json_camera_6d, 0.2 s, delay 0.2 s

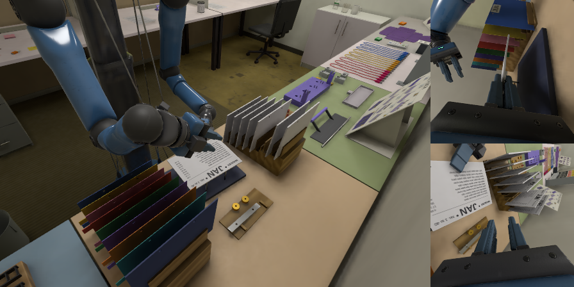R -6 -5 615, 59 14 79, 53 -81 -25, 26. L -66 18 813, -15 66 -74, -4 74 67, 8. Base. Camera 656, 5 -73 -68
{"right": {"position": [-0.006, -0.005, 0.615], "rotation": [-0.608, -0.564, 0.558, 0.527, -0.813, -0.248], "gripper": 0.026}, "left": {"position": [-0.066, 0.018, 0.813], "rotation": [-0.987, -0.133, 0.085, -0.042, 0.739, 0.673], "gripper": 0.008}, "base": [0.000, 0.000, 0.000]}

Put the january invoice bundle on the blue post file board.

{"right": {"position": [-0.006, -0.005, 0.615], "rotation": [-0.608, -0.565, 0.558, 0.527, -0.813, -0.248], "gripper": 0.026}, "left": {"position": [-0.067, 0.033, 0.826], "rotation": [-0.985, -0.163, 0.057, -0.075, 0.702, 0.709], "gripper": 0.000}, "base": [0.000, 0.000, 0.000]}
